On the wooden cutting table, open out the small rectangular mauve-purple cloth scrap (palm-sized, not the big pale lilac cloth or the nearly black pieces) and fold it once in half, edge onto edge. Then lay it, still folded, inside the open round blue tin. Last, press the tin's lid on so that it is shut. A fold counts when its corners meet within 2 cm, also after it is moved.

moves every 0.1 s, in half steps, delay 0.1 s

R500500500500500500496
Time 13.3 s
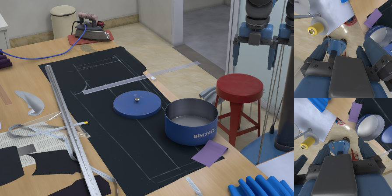C531 R580656545500600500405500531094e603621618 L609657545500600500405500531094e668605599

R495502498498502501500
R485506495497504503484
R468516489494510507500 L501498502
R448526481488516509476
R433534476483520511500
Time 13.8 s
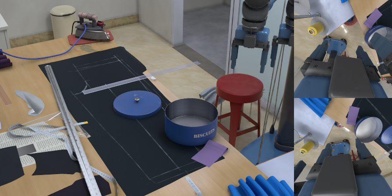C531 R576658544497600498406498535078e602621618 L609657545500600500405500531094e668605599

R427538472481522512487
R425540471481522512500
R422538470479522512488
R427536470478522510500
R432534473479522508496
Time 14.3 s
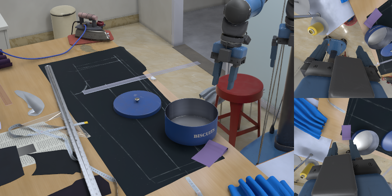C531 R556668536485597483415497553040e596619619 L609657545500600500405500531094e668606599

R447526480483516506500
R463516486488510507500
R480508493493506505500
hold
hold
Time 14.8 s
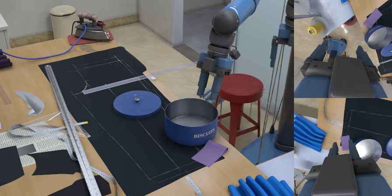C531 R543675531477593473424500565036e592616619 L609657545500600500405500531094e668606599

hold
hold
R500504500 L500502500
R500512500e500512500 L500510500e500510500
R501520502e500524500 L500520500e500522500
R501530502e500534500 L500530500e500534500
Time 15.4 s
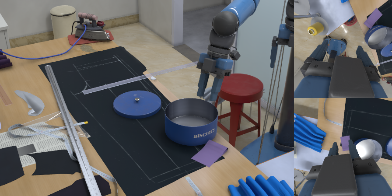C531 R543676531476593473424500565036e592617619 L609658545500600500405500531094e668606599

R500538500e500538500 L500540500e500540500
R500548500e500540500 L500548500e500542500
R500548500e500538500 L500548500e500542500
R500542500e500540500 L500542500e500542500
R500540500e500542500 L501542502e500542500
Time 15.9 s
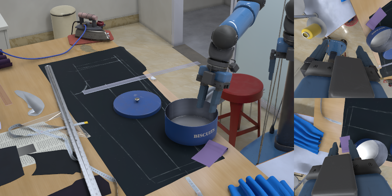C531 R543687531477593473424500565036e592627619 L609669545500600500405500531094e668617599

R500540500e500542500 L501542502e500542500
R501542502e500542500 L500542500e500542500
R500542500e500542500 L500540500e500542500
R500542500e500542500 L500540500e500542500
R500540500e500542500 L500542500e500542500
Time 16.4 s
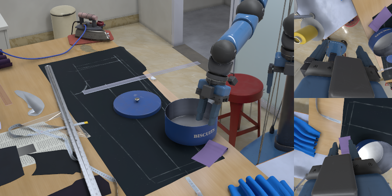C531 R543700531477593473424500565036e592639619 L609682545500600500405500531094e668629599

R501540502e500542500 L500542500e500542500
R501540502e500540500 L501540502e500542500
R500536500e500538500 L503536501e500540500
R502534499e500538500 L500534500e500540500
R502538499e500540500 L500538500e500540500
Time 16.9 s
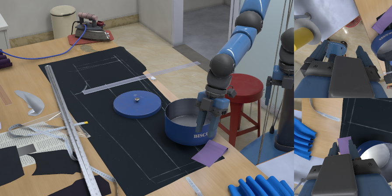C531 R543710531477593473424500565036e592650619 L609692545500600500405500531094e668640599

R500540500e500542500 L500540500e500540500
R500542500e498542501 L500542500e500542500
R500540500e498542501 L500540500e500542500
R501536502e501542502 L501536502e500542500
R501528502e501540502 L501530502e500540500
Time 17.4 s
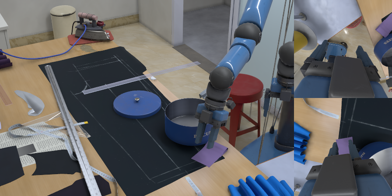C531 R543723531477593473424500565036e592662619 L609705544500600500405500531094e668652599

R501520502e498532501 L501520502e500530500
R501510502e498516501 L500508500e500514500
L500500500
hold
hold
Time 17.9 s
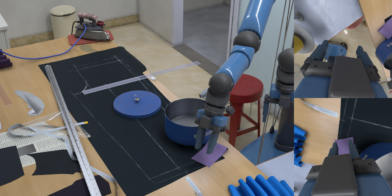C531 R543727531477593473424500564036e592669619 L609709544500600500405500531094e668658599

hold
R500508500
R499518498
R497524499
R497528499
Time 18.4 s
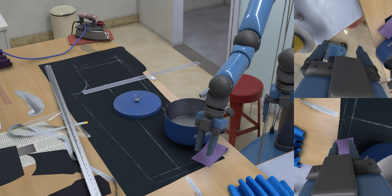C531 R543730531477593473424500564036e592668619 L609709545500600500405500531094e668658599

R497530499
R498530501499502498500
R498526501
R499518498
R500512500
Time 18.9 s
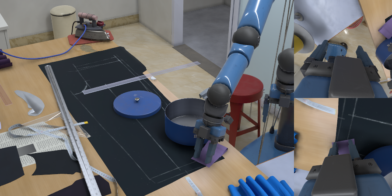C531 R542737530477593473424500565036e590663616 L609709545500600500405500531094e668658599

R501512502
hold
hold
R501510502500500500490
R501506502500500500490
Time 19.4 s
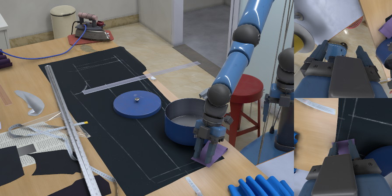C531 R542737530477593473424500565036e590661615 L609709545500600500405500531094e668658599

R501506502500500500490
hold
R503506501502500499495
hold
hold
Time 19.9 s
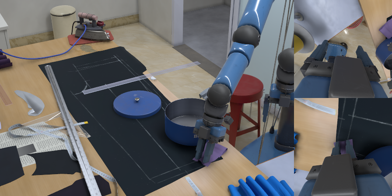C531 R542737530477593473424500565021e590662616 L609709545500600500405500531094e668658599

hold
R501506504500498500491
hold
hold
hold
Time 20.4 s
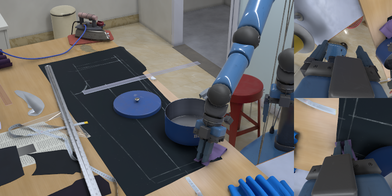C531 R543737530477593472424500565012e590663616 L609709545500600500405500531094e668658599

R501506502502500499496
hold
hold
hold
R501506504500500500495
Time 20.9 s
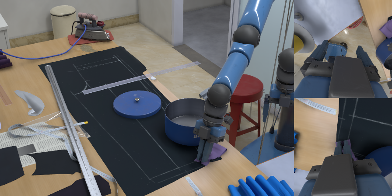C531 R542737530477593473424500565009e590662616 L609709545500600500405500531094e668658599

R501506504500500500495
hold
R501506502
hold
hold
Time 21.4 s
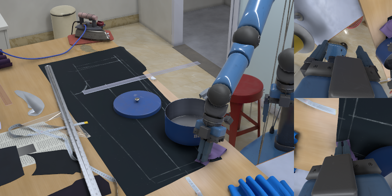C531 R543737530477593472424500565006e590663616 L609709545500600500405500531094e668658599

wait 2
R501496502
R501484504
R501464504
R503452503
R503458503
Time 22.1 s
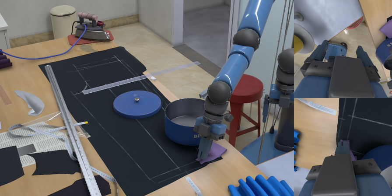C531 R543735531477593473424500565002e591667618 L609710544500600500405500531094e668658599

R503472503
R501486502
hold
hold
hold
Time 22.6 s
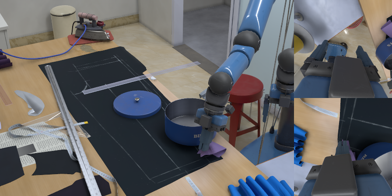C531 R543727531477593473424500565002e592669619 L609709545500600500405500531094e668658599

hold
R500486500
R500470500
R501446502498500501500
R503426503
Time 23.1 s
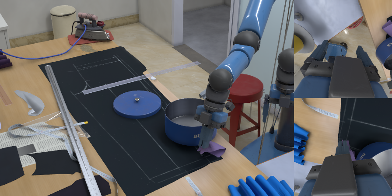C531 R543722531477593472424500565002e592669619 L609710545500600500405500531094e668658599

R503412503498502501500
R503406503497502503500
R501404504497500503500
R501406504
R501406504498500501500
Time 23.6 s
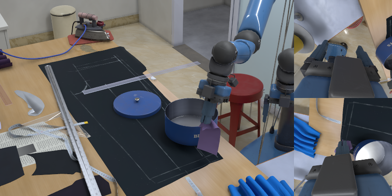C531 R544697532475592470424500565002e592668619 L609709545500600500405500531094e668658599

R499406509497500503500
R492410524497502503500
R484418542499504503500
R472442566499506503500
R464466585497508503500
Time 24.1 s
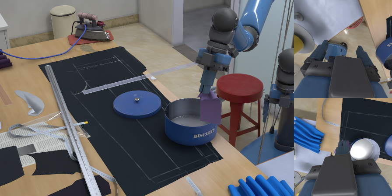C531 R541673539472591468425500567002e589663617 L609710545500600500405500531094e668658599

R457488596497508503500
R456498598497508503500
R456504598494508507500
R457504600489510511500
R457504600489510511500
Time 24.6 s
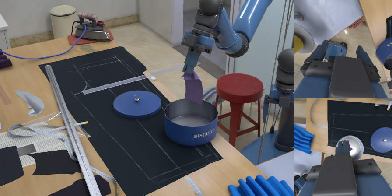C531 R530670566465587466431500572002e584675629 L609710545500600500405500531094e668658599

R455504601489508511500
R455504601491508510500
R456504598495510508500
R458508597498510505500
R458510597500510504500
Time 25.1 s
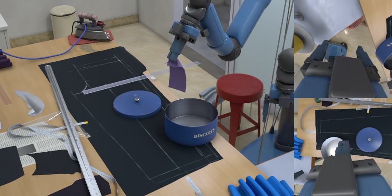C531 R519671591455580462436501577002e581687646 L609709545500600500405500531094e668658599

R458514597501510502500
R459518595502508499500
R461522594504508499500
R460526592504508499500
R462532592505508496500
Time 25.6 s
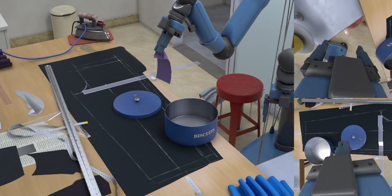C531 R507675618451580466443500582002e577693661 L609710545500600500405500531094e668658599

R462532592506508493500
R464534591507508491500
R463534589507508491500
R463536589507508491500
R463534589506508489500
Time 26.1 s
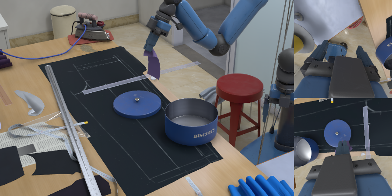C531 R496686645455585475449499586002e575694673 L609710545500600500405500531094e668658599

R466532584506508489500
R470528573506506489500
R480520553505504492500
R488510530502502495500
R494504513
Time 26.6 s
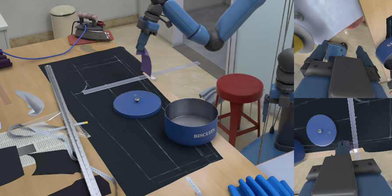C531 R488693664462590481454499589002e570692682 L609709545500600500405500531094e668658599

R500500504
hold
hold
R500500500
hold
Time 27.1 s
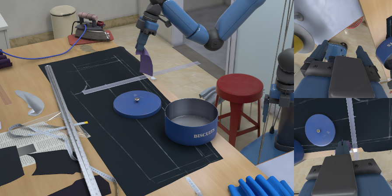C531 R487694666463591481454499589002e570692683 L609710545500600500405500531094e668658599

hold
hold
hold
hold
hold
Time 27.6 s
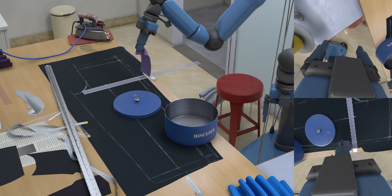C531 R487694666463591481454499589002e570692683 L609710545500600500405500531094e668658599

hold
hold
hold
hold
hold
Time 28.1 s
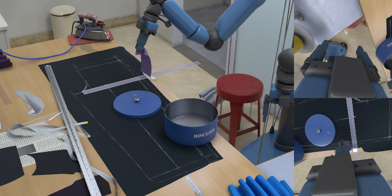C531 R487694666463591481454499589002e570692683 L609710545500600500405500531094e668658599

R497510499499504498500
R491526499499506496500
R486544497498508494500
R479558495496510495500
R470562490497508497500
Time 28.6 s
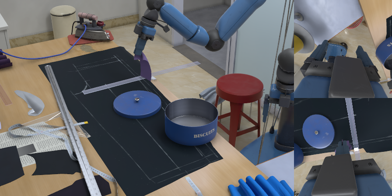C531 R485701665465592482459502591002e571693683 L609709545500600500405500531094e668658599

R464558484499504498500
R460552479502500499500
R457550476502496499500
R456548474503494501500
R453546473503494501500
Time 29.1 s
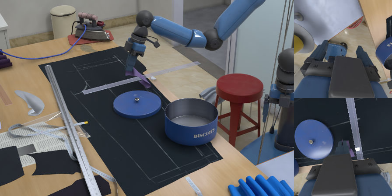C531 R474717660467593482459503591002e569691681 L609710545500600500405500531094e668658599

R453548473503494501500
R453546473503494501500
R456542474503496501500
R458534475503496501500
R467524481502498499500
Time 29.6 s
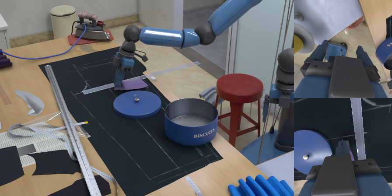C531 R461731652468593483455501589002e560682677 L609710545500600500405500531094e668658599

R476512488502500499540
R489504494
R497500497
hold
hold
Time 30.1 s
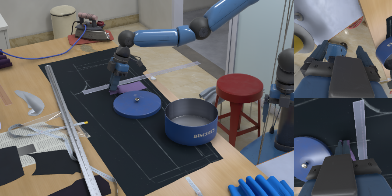C531 R457734650468593484454500589005e554675675 L609710545500600500405500531094e668658599

hold
hold
hold
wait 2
R495498498500504500478
R487500494501508502500
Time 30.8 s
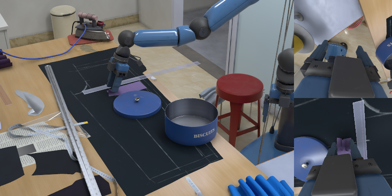C531 R457734650468593484455500589042e554675675 L609710545500600500405500531094e668658599

R485504495501508502500
R490510495498508501500
R492512497498506501500
R497514499
R498510501
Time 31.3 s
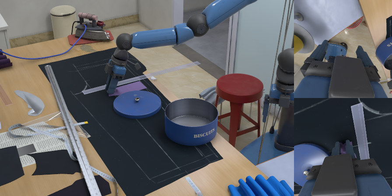C531 R454736648466593486461500592020e551670673 L609710545500600500405500531094e668658599

R500506500500500500506
R500504500500498500500
R497504499500496500513
hold
R497504499502498499507
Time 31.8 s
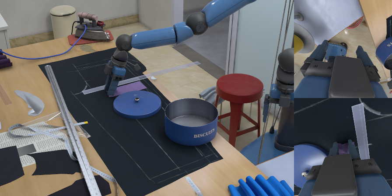C531 R453737648466593485459500591033e550669673 L609709545500600500405500531094e668658599

R497504497502496499500
R499504496502496499507
R497504497
R499504496501498502500
R499504498501498502500
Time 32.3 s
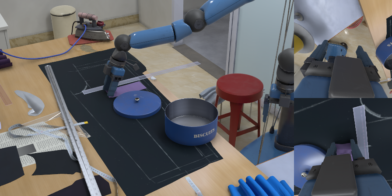C531 R452737648467593486457499590047e548665672 L609709545500600500405500531094e668658599

hold
hold
R502492499501498497500
R505476502503494497497
R515454507507482495500 L500500500
